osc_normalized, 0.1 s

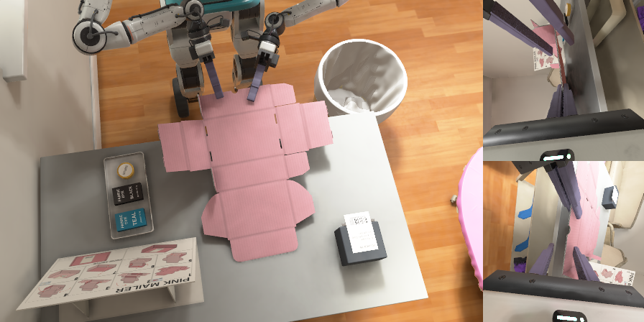R 404 -49 884, 69 16 -70, 71 -2 70, 50. L 440 51 878, 86 -47 -21, -23 0 -97, 3. Base. Camera 1061 -126 2083, -33 8 -94, 19 98 2

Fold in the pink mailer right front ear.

[0.025, 0.041, 0.003, 0.012, -0.197, 0.023, 0.22, 0.000, 0.000, 0.000, 0.000, 0.000, 0.000, 1.00, 0.000, 0.000, 0.000]
